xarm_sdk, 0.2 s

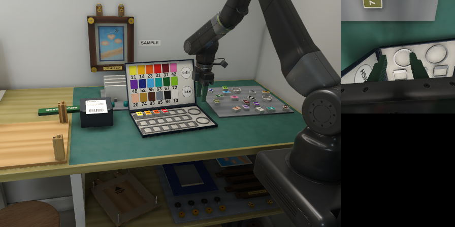R 613 147 870, 0 1 -100, -100 -8 0, 43. Base. Camera -512 598 1382, 86 -25 -45, -25 -97 5
arm.set_servo_cartesian([613.0, 147.5, 870.1, 179.9, 0.4, -85.7])
arm.set_gripper_position(330)
base.move(0.0, 0.0, 0.0)

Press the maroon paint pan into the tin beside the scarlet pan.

arm.set_servo_cartesian([618.9, 84.9, 870.2, 180.2, -0.1, -86.2])
base.move(0.0, 0.2, 0.0)
